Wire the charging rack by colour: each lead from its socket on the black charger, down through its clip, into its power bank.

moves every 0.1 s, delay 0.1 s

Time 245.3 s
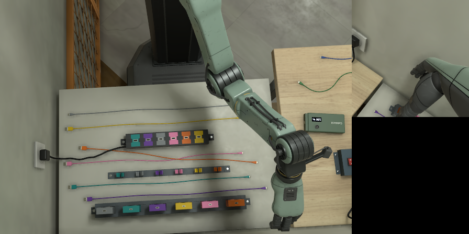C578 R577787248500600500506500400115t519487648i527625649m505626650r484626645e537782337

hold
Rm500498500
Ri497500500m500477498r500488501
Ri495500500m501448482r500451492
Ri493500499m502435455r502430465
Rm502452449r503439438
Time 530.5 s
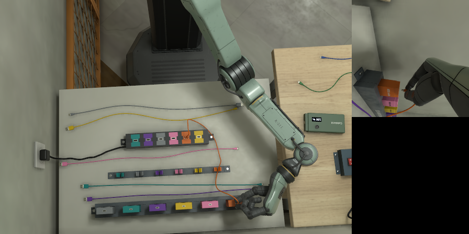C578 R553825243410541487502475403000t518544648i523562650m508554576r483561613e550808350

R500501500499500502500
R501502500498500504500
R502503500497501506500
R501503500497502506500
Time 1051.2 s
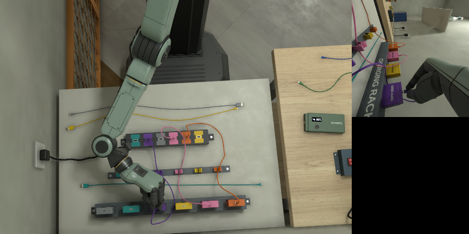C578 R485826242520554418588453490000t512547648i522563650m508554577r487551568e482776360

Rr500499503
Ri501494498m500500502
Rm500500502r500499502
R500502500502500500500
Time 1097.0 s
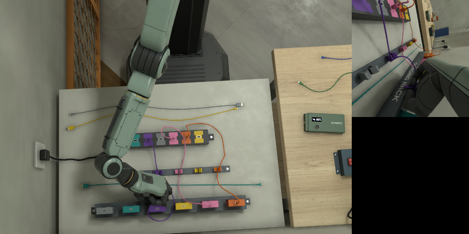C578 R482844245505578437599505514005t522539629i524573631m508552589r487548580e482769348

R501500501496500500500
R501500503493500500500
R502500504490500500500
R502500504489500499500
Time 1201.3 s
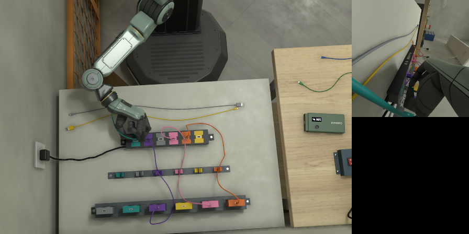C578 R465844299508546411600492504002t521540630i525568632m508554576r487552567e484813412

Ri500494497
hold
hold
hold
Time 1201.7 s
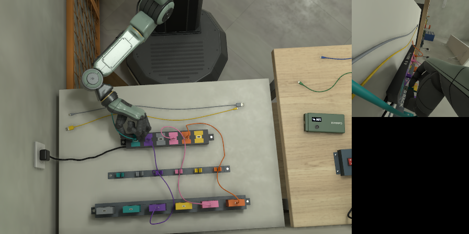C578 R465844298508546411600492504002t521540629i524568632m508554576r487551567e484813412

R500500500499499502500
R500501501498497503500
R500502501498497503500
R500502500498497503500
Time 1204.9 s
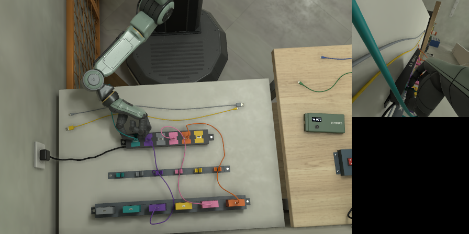C578 R465846299510541409599501511001t521541629i525568632m508554576r487552568e483813411

R499502499501500498500
hold
hold
hold
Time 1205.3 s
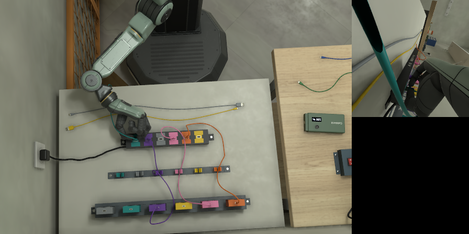C578 R465846299511541410599497511001t521541629i525568632m508554576r487552568e482813411

R498502500500500498500t503513494i502487492
R497502500500500496500t504519490i503481488m500500501r500499500
R497502499500500495500t504520489i503480487
Rt504520489
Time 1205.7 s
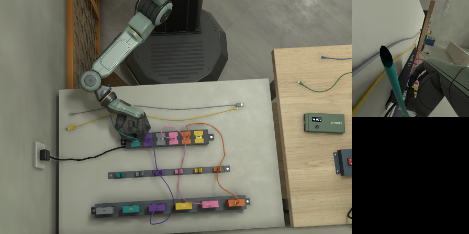C578 R464846299513541410599493511001t520541629i526568632m508554576r487552568e481812410

R500501499500500504500i504479486
R502501500500500511500m500500499r500501500
R502502500500500510500t504521488
R501502499500500505500
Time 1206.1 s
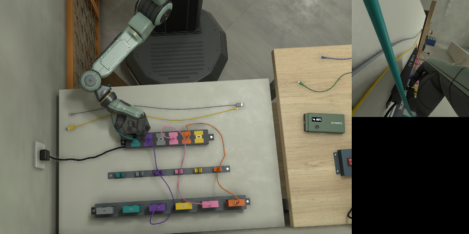C578 R465847299509542410599502511001t520541630i524568633m508554576r487552568e483813412

R499501499500500498500
R498501499500500494500
R498501499500500495500
hold
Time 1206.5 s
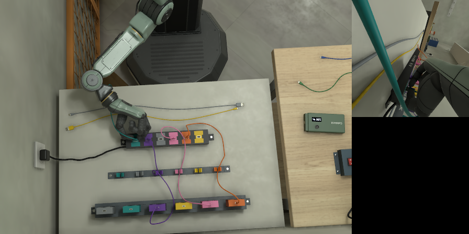C578 R465847299511541409599498511001t520541629i524568633m508554576r487552568e482813411

hold
hold
hold
R498502499500500497500
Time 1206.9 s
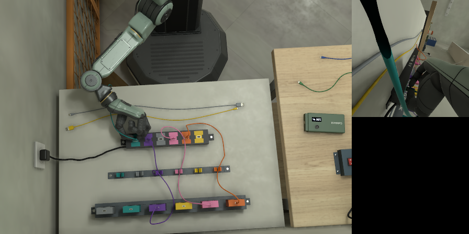C578 R465847299511541410599497511001t520541629i524568633m508554576r487552568e482813411

R497502500500500495500
R497502500501500495500
R498502499501500497500
R500502499500500505500
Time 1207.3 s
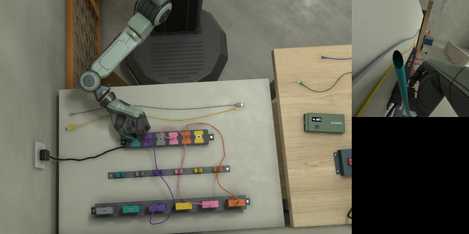C578 R464847299514541410599491511001t520541629i524568633m508554576r487552568e481812410

R501502499499500512500
R501502500499500512500
hold
R498502499500500498500
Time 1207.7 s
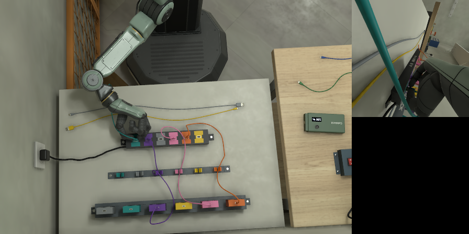C578 R465847299508541409599505511001t520541629i524568633m508554576r487552568e484813412

R497502499501500493500
R497501499501501494500
hold
R498502500500500500500
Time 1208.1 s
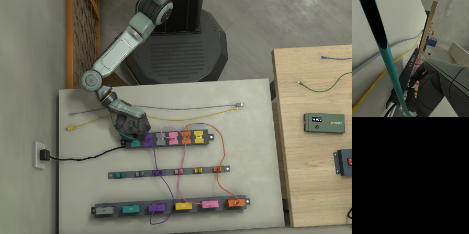C578 R465847299511541410599497511001t520541629i524568633m508554576r487552568e483813411

hold
hold
R498502499500500497500
R497502499500500494500
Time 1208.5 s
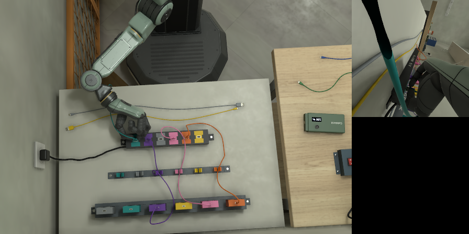C578 R465847299511541409599497511001t520541629i524568633m508554576r487552568e482813411

R497502499501500494500
hold
R499503499500500505500
R500503500499500513500
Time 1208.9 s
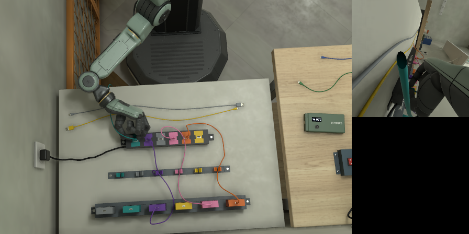C578 R464847299514541410599491511001t520541629i524569633m508554576r487552568e481812410

R501502500499500512500
R500502499500500506500
R498502499500500498500
R497502500501500493500
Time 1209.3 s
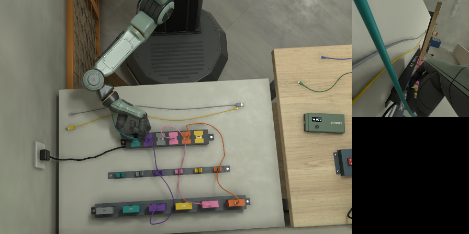C578 R465847299509541409599504511001t520541629i524568633m508554576r487552568e483813412

R497502500501500495500
hold
R498502499
hold
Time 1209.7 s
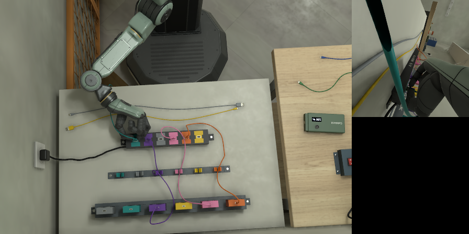C578 R465847299511541410599498511001t520541629i524569633m508554576r487552568e482813411

hold
R497502500500501497500
R497502500500501494500
R497503499501500494500
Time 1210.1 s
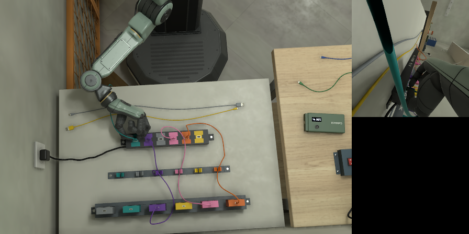C578 R464847299512541409599495511001t520541629i524569633m508554576r487552568e482813411

hold
R499503499500500505500
R500503500499500512500
R501503500500500512500
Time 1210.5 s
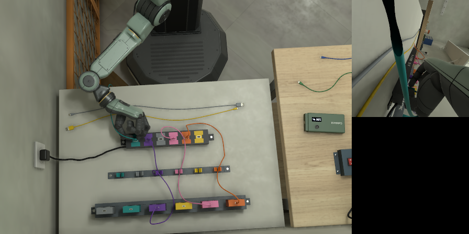C578 R464847299511541409599497511001t520541629i524569633m508554576r487552568e483813411

R500502499500500507500
R498501499500500498500
R497501500500500492500
R497501500500500494500
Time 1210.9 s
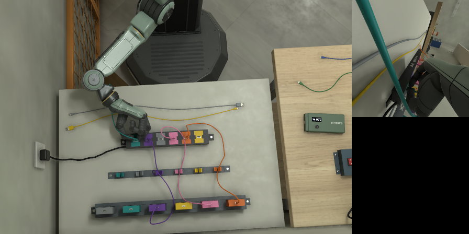C578 R464847299510541409599499511001t520541629i524569633m508554576r487552568e483813411

hold
hold
hold
R498502499501500497500
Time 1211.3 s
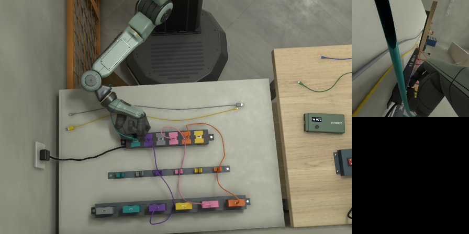C578 R464847299511541409599498511001t520541629i524569633m508554576r487552568e482813411

R498502499501500494500
R498502499501500494500
hold
R499502500500500505500
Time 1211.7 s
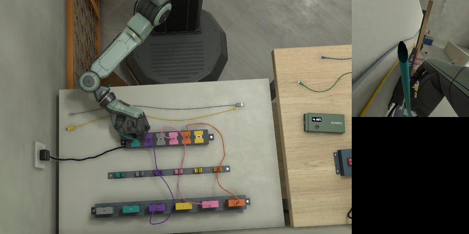C578 R464847299514541410599490511001t520541629i524569633m508554576r487552568e481812410

R500502500499500513500
R501502500499500512500
R500502499500500506500
R498502499500500498500
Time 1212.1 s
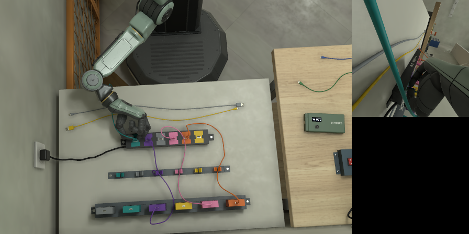C578 R465847299508541409599504511001t520541629i524569633m508554576r487552568e484813412

R497502500500501493500
R497501500500501494500
hold
hold
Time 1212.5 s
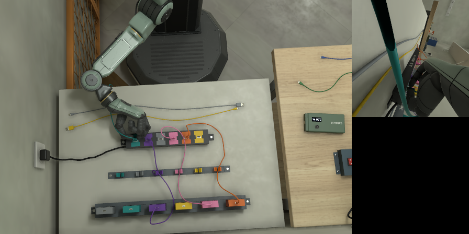C578 R464847299511541409599497511001t520541629i524569633m508554576r487552568e482813411

hold
hold
R499501500t503515492i503485490m500499503r500499502
R500500500t502504497i501498495m500498509r500497507
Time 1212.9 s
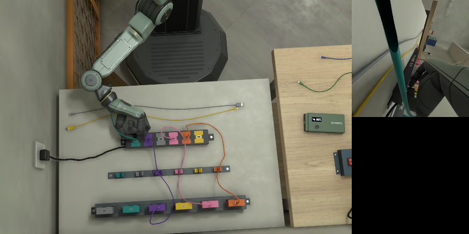C578 R464847299511541409599497511001t520541629i524569633m508554576r487552568e482813411

Rt502496499i500507497m500499509r500498508
Rt502494500i499508498m500500507r500499507
R501499500501499500500t501493500i499508500m500500503r500499506
R501497498505500500500t500497500i499503500m500500505
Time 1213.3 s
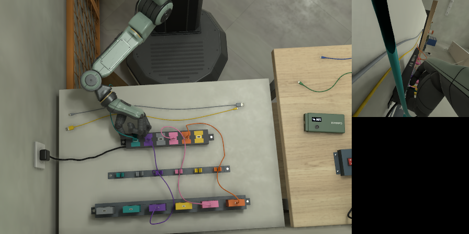C578 R464847299511541409599497511007t522537629i524575630m508553585r487550576e482813411

R500495496510500501500
R500493494515500501500i500499500
R500491493520500501500
R500492494524500500500
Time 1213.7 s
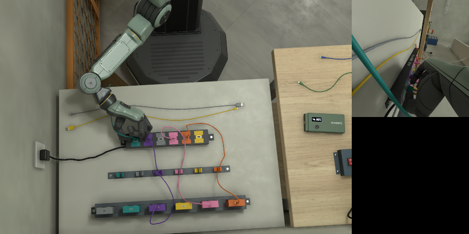C578 R464846298510557418599496510010t522536628i523577630m508552589r487548580e480811405

R500493496526500499500
R500494496526500499500
R500495496525500499500
R500496497520500499500m499500500
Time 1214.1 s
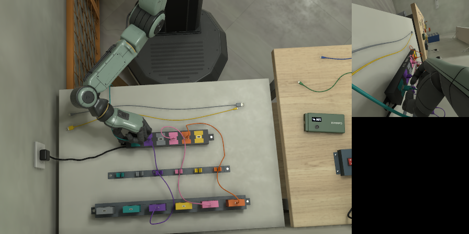C578 R464844297511586450599491507010t522536628i523576630m508553589r487548580e474803391

R501497498514500499500
R500499499508500500500
R500499500
hold
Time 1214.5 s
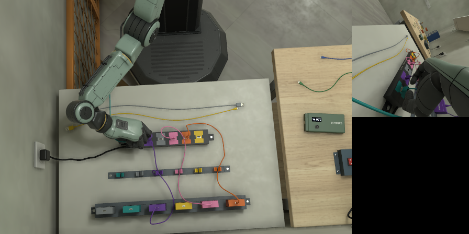C578 R464843297512592462599490506009t522536628i523576630m507552589r487548580e472799385

hold
R500501499t500501500i500499500
R499501498t500504500i501495500
R499500498
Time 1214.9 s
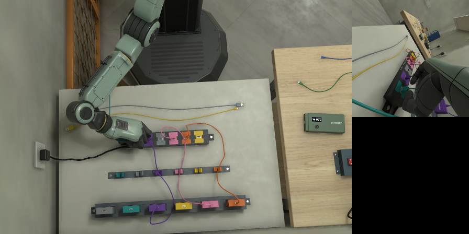C578 R464843297512592462599490506009t522536628i524576630m507552589r487548580e472799385

R500500498i501495500
R500500499t500502500i500495500
Ri500495500
Rt500502500i500495500
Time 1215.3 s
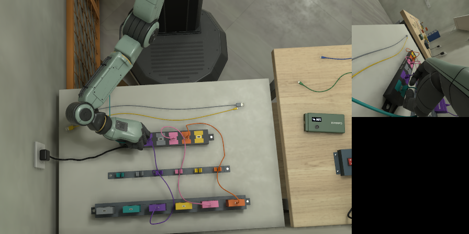C578 R464843296512592462599490506002t522540628i524570631m507552589r487548580e472799384

Rt500503500i501495500
Rt500504500i500498500
Rt500504500i500500499
Rt500504500i500501499
